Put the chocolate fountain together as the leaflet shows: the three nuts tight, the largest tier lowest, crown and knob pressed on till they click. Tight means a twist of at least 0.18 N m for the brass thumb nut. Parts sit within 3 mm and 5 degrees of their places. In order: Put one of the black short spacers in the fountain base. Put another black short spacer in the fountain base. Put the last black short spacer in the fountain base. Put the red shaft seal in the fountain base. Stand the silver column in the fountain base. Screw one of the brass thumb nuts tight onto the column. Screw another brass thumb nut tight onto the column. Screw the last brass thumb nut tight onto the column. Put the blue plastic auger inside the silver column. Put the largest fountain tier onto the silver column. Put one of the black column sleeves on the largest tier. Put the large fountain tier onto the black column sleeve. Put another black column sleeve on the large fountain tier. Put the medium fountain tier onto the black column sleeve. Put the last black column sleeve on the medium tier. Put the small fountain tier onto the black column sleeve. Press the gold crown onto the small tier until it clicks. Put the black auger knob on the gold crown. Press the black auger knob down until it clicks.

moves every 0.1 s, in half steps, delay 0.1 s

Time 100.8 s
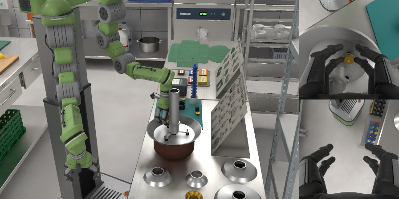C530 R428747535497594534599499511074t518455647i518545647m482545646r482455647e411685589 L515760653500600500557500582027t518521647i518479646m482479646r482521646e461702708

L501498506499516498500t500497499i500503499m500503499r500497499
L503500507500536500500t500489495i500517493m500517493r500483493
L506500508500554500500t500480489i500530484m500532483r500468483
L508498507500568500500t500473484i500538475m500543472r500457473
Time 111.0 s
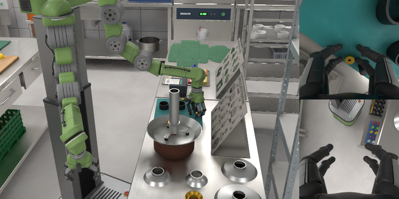C530 R428747535497594534599499511074t518455647i518545647m482545646r482455647e411685589 L560786709500600500442500581031t518523646i518476647m482476646r482524647e486703718

Lt500494500i500506500m500510500r500491500
Lm500517494r500483494
Lm500517494r500483494
Lm500517493r500483493
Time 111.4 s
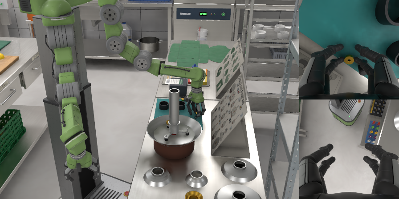C530 R428747535497594534599499511074t518455647i518545647m482545646r482455647e411685589 L560786709500600500442500581021t518518646i518481647m482482645r482518646e486703718

Lm500517493r500483493
hold
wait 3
L499482503
L499462498
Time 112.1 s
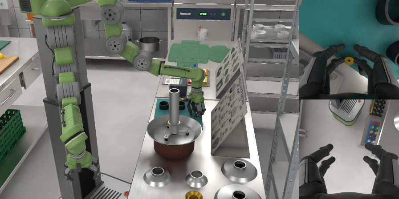C530 R428747535497594534599499511074t518455647i518545647m482545646r482455647e411685589 L560784710500600500442500581019t518518646i518482647m482483645r482518645e485703718

L501442484500498500500
L502428466501496502500
L505426438501494502500
L506432413500492500500
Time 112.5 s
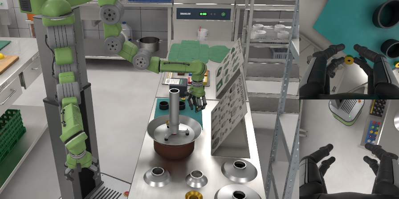C530 R428747535497594534599499511074t518455647i518545647m482545646r482455647e411685589 L561770702500600500439500580019t518518646i518482647m482483645r482518645e485699715

L508438399500490500500
L506442394500490500500
L503446393498490501500
L501452392498490501500
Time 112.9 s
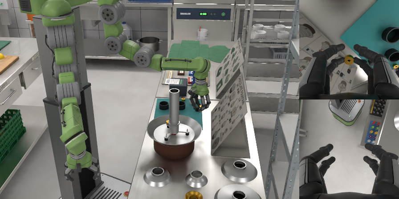C530 R428747535497594534599499511074t518455647i518545647m482545646r482455647e411685589 L562758679501600501434500575019t518518646i518482647m482483645r482518645e489692706

L498456391500490500500
L493462391500490500500
L490468388498490501500
L485476386498490501500
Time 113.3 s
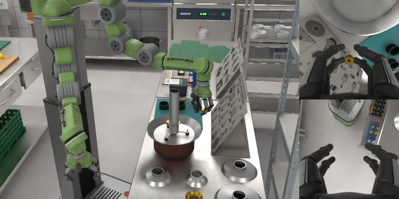C530 R428747535497594534599499511074t518455647i518545647m482545646r482455647e411685589 L561750654500600502428499569019t518518646i518482647m482483645r482518645e495684693

L478480387499490498500
L473484389499488498500
L463486392497488499500
L453488394497490499500
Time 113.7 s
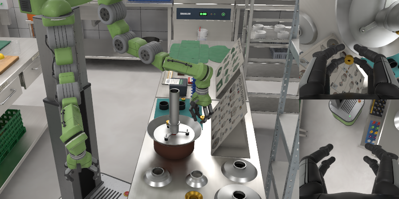C530 R428748535497594534599499511074t518455647i518545647m482545646r482455647e411685589 L555746628501600502422499563019t518518646i518482647m482483645r482518645e497675679

L439494402499490498500
L427496413498490501500
L410498438498494501500
L396500467
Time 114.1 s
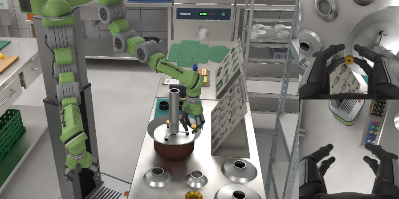C530 R428748535497594534599499511074t518455647i518545647m482545646r482455647e411685589 L539746609501600502418499557019t518518646i518482647m482483645r482518645e491671668

L392508504498502501500
L394510534496506502500
L413514551496508502500
L436516552499506503500
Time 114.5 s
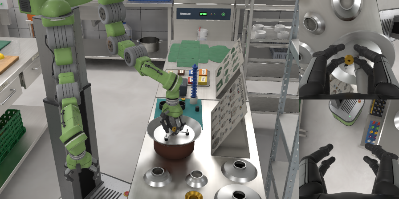C530 R428747535497594534599499511074t518455647i518545647m482545646r482455647e411685589 L517748613501600500420501560019t518518646i518482647m482483645r482518645e475680679

L463522535502504504500
L483526517
L496518506501502502500
L500506504
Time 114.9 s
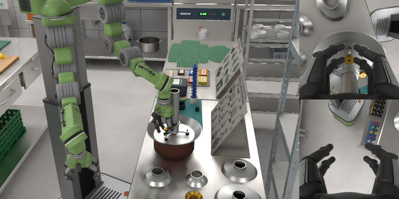C530 R428747535497594534599499511074t518455647i518545647m482545646r482455647e411685589 L512753618500600500421500562019t518518646i518482647m482483645r482518645e471683683

hold
hold
hold
hold
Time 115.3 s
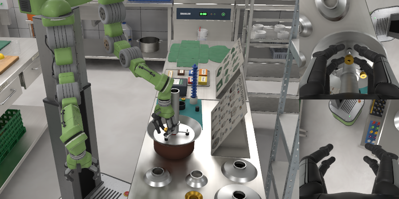C530 R428747535497594534599499511074t518455647i518545647m482545646r482455647e411685589 L512753618500600500422499562019t518518646i518482647m482483645r482518645e471683684

L500498504
hold
hold
L499496503
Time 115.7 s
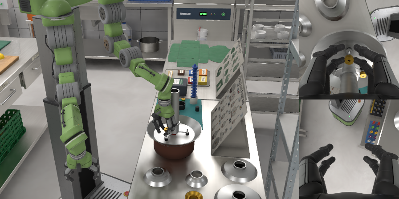C530 R428748535497594534599499511074t518455647i518545647m482545646r482455647e411685589 L512753618499600500422499562019t518518646i518482647m482483645r482518645e471684684

hold
hold
L497500503
L497504503
L499506503
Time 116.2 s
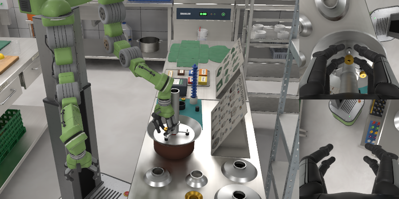C530 R428747535497594534599499511074t518455647i518545647m482545646r482455647e411685589 L512753618499600500422499562019t518518646i518482647m482483645r482518645e471684684

L499506503
L497506503
L497508503
L499508503
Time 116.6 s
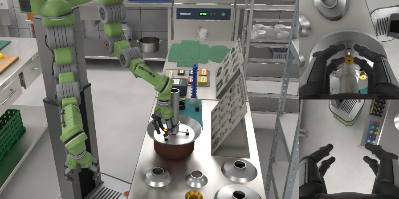C530 R428747535497594534599499511074t518455647i518545647m482545646r482455647e411685589 L511755618499600500422499562019t518518646i518482647m482483645r482518645e471684684

L499508503
L499508503
L499506503
L499506503
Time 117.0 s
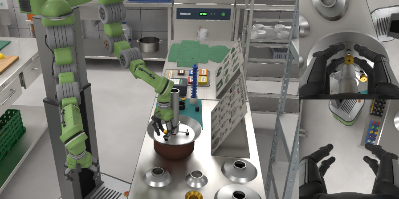C530 R428747535497594534599499511074t518455647i518545647m482545646r482455647e411685589 L511757618499600500422499562019t518518646i518482647m482483645r482518645e471685684

L499508503
L499508503
L497508503
L497506503
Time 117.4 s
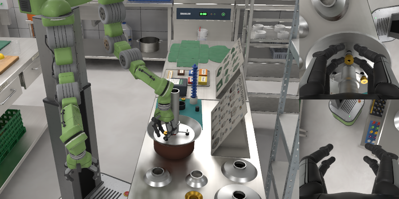C530 R428747535497594534599499511074t518455647i518545647m482545646r482455647e411685589 L511759618499600500421499562019t518518646i518482647m482483645r482518645e471686684

L499502503
hold
hold
hold
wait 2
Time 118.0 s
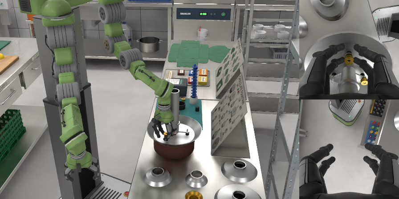C530 R428747535497594534599499511074t518455647i518545647m482545646r482455647e411685589 L511759618500600500422500562019t518518646i518482647m482482645r482518645e471686684

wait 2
L496500502m500509497r500491497
Lm500501500r500499500
Lt500501500i500499500m500499500r500501500
L499500503t500502500i500498500m500499500r500502500
Lt500502500m500499500
L500500504i500498500
L506500513503500497500t500501500
L510498522506500493500r500499500
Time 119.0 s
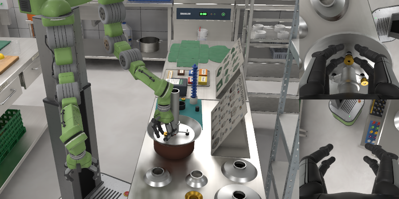C530 R428748535497594534599499511074t518455647i518545647m482545646r482455647e411685589 L511760618500600501422500562023t518520646i518480647m482480645r482520646e471686684

L498496529
L482496528
L477500508t500501500i500499500r500501500
L476500482497500503500
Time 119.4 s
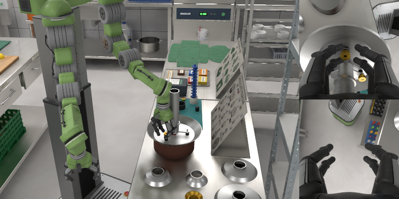C530 R428747535497594534599499511074t518455647i518545647m482545646r482455647e411685589 L511759623503600503422501562024t518520646i518480647m482475647r482519646e469687687

L471496471493500508500m500507499
L470492472491500509500m500512498
L486490474494500505500m500516497
L510490473495500503500m500516496
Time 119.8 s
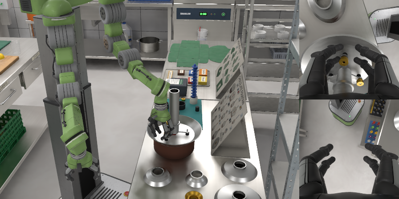C530 R428748535497594534599499511074t518455647i518545647m482545646r482455647e411685589 L506759617499600498421500562026t518521646i518479647m482474647r482520646e469686685

L527496478498500501500
L534502488502500499500m500499501r500501501
L529508506505500496500m500494502
L522510523506500495500
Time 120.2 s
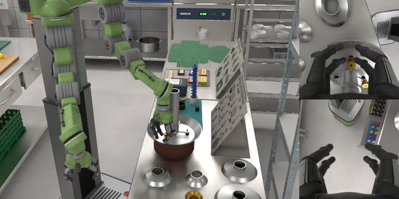C530 R428747535497594534599499511074t518455647i518545647m482545646r482455647e411685589 L512758613499600498421500562026t518521646i518479647m482484645r482522646e473684680

L525508535507500492500m500496501
L528504538507502492500r500492499
L512500536505502496500r500488498
L489498534r500488497
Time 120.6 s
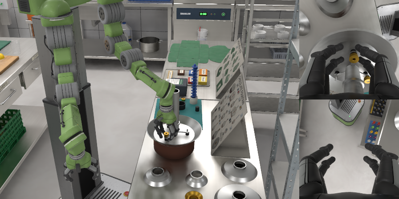C530 R428747535497594534599499511074t518455647i518545647m482545646r482455647e411685589 L516760619503600504421500562026t518521646i518479647m482479646r482526648e473685682

L471500527r500496499
L461498516r500501500
L465498496496500502500r500503501
L475498479494500505500
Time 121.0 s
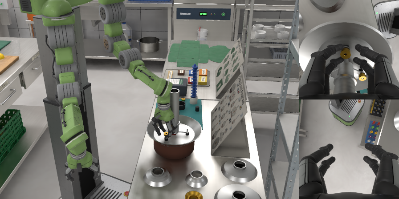C530 R428747535497594534599499511074t518455647i518545647m482545646r482455647e411685589 L511760624503600504421500562026t518521646i518479647m482477647r482520646e469687687

L473494471493500508500
L470492474493502508500m500511498
L488490475492502506500m500514497
L512492474m500514497
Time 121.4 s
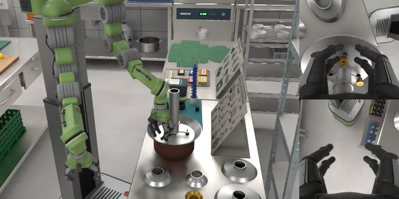C530 R428748535497594534599499511074t518455647i518545647m482545646r482455647e411685589 L506759617499600498422500562026t518521646i518479647m482474648r482521647e469686685

L529496478m500504499
L534502488502500499500m500499500
L529506506505500496500m500497501
L522510523508498494500m500497501
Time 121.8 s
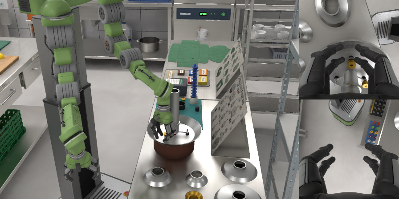C530 R428747535497594534599499511074t518455647i518545647m482545646r482455647e411685589 L512758613498600498422500562026t518521646i518479647m482481646r482523647e473684680

L525508535507500492500
L528504536506502493500r500491498
L512500534r500488498
L489498534501500497500r500488497
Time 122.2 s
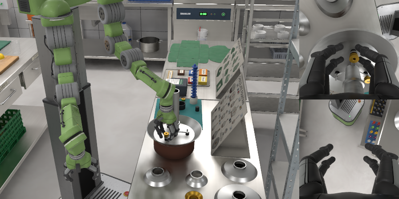C530 R428747535497594534599499511074t518455647i518545647m482545646r482455647e411685589 L516760619503600503421500562026t518521646i518479647m482479647r482526647e473685682

L470500530r500496499
L461498516500500500500r500501500
L465498496497500503500r500503501
L475498479495500504500
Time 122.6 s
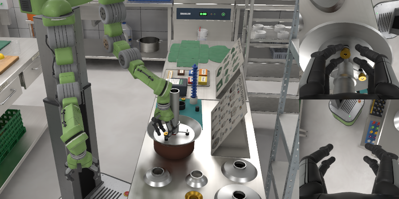C530 R428747535497594534599499511074t518455647i518545647m482545646r482455647e411685589 L511760624503600503421501562026t518521646i518479647m482477647r482520646e469686687

L473494471493502508500
L472492473491502509500m500511498
L488490475492500506500m500514497
L511492475m500514497
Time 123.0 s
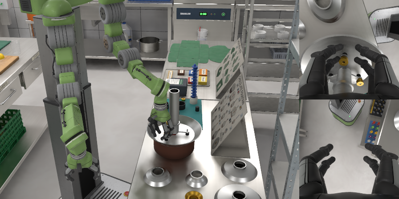C530 R428748535497594534599499511074t518455647i518545647m482545646r482455647e411685589 L506759617499600498421500562026t518521646i518479647m482474648r482521646e469685685

L530496479m500504499
L536502488502500499500m500499500
L529508506505500496500m500497501e513502485
L520510524507500492500m500497501e503510501
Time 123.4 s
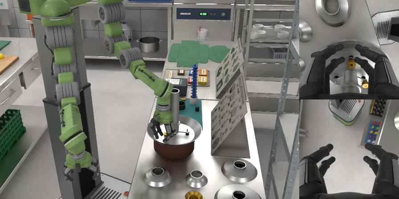C530 R428747535497594534599499511074t518455647i518545647m482545646r482455647e411685589 L512758613498600498421500562026t518521646i518479647m482481646r482523647e473684680

L523508536507500492500e503508507
L529502535506502495500r500491499e505504506
L512500534503502497500r500488498
L488498532501500497500r500488498
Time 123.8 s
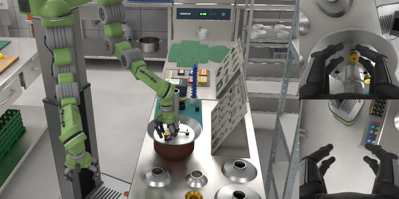C530 R428747535497594534599499511074t518455647i518545647m482545646r482455647e411685589 L516760619503600504421500562026t518521646i518479647m482479647r482525647e473685682

L469500528r500497499
L462498518500502500500r500501500
L466500498497502503500r500503501
L477500480495500504500
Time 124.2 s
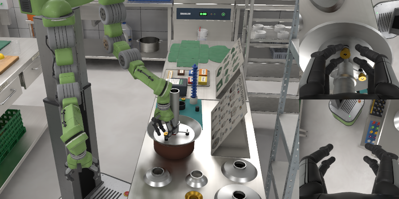C530 R428747535497594534599499511074t518455647i518545647m482545646r482455647e411685589 L511760624503600503422500562026t518521646i518479647m482477647r482520646e469687687

L485500478m500504499
L490502492m500510498
Lm500512497
Lm500513497
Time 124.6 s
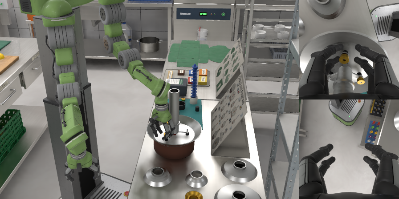C530 R429748535497594534599499511074t518455647i518545647m482545646r482455647e411685589 L509760620502600502421500562026t518521646i518479647m482470648r482521647e469687686

Lm500515497
L487496500495500504500m500516496
L474492492493500508500m500518496
L481490482493500508500m500520495
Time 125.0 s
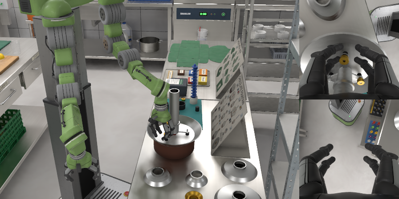C530 R428747535497594534599499511074t518455647i518545647m482545646r482455647e411685589 L508759619500600499422500562026t518521646i518479647m482470648r482521647e468686686

L502492477495500504500m500520494
L525496477m500515495
L534502482500500500500m500501500
L530506499503500497500m500491503
